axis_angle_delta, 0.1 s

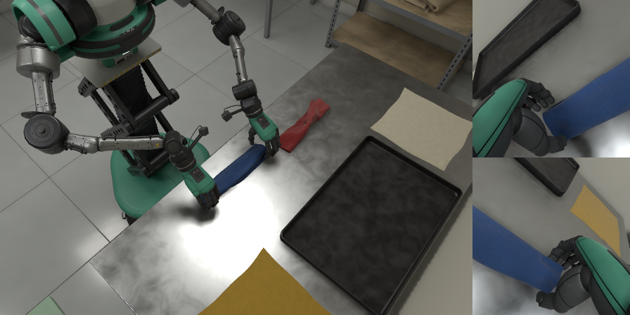R 564 -133 29, -5 0 -100, 100 1 -5, 54, tips 15 13 124, 21 82 125, 4 81 125, -13 82 122, -28 84 110. L 575 120 30, -5 -3 -100, -100 0 5, 57, tips 15 -11 124, 21 -83 125, 4 -83 125, -12 -83 122, -28 -86 110. Base. Camera 1022 -481 1042, -39 42 -82, 73 68 0

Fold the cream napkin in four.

right position: 0.0 -0.2 1.1; rotation: -0.02 -1.00 0.00 1.4; gripper: 6.2; thumb: 0.0 -0.4 0.0; index: 0.0 0.3 0.0; middle: 0.0 0.4 0.0; ring: 0.0 0.3 0.0; little: 0.1 0.2 0.0
left position: -0.1 0.2 1.1; rotation: 0.08 -1.00 0.00 1.6; gripper: 6.3; thumb: 0.0 0.3 0.0; index: 0.0 -0.2 0.0; middle: 0.0 -0.2 0.0; ring: 0.0 -0.3 0.0; little: 0.0 -0.2 0.0
base: 0.0 0.0 0.0
